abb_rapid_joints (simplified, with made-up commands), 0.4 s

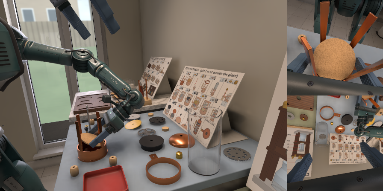R joints 122 76 -85 127 -78 84 -151, 393 -254 414, 50 24 -83, -44 90 0, 110. L joints 78 -8 -125 45 -32 97 -136, 348 -29 68, -82 -2 -57, -2 100 0, 93. Torso joints 437. Base. Camera 367 -678 367, 26 93 -24, 96 -29 -6
T_ROB_R: MoveAbsJ [121.7,76.0,-84.9,127.4,-77.5,83.7,-151.1], v10, fine, tool0;
T_ROB_R: g_MoveTo 110.0;
T_ROB_L: MoveAbsJ [78.1,-8.4,-124.6,44.8,-32.5,97.0,-136.2], v10, fine, tool0;
T_ROB_L: g_MoveTo 92.9;
Set_torso [436.5];
Set_base [0.0,0.0,0.0];

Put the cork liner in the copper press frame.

T_ROB_L: MoveAbsJ [76.4,-9.2,-125.0,42.5,-33.3,97.1,-137.3], v30, fine, tool0;
T_ROB_L: g_MoveTo 89.2;
Set_base [0.1,0.1,0.0];
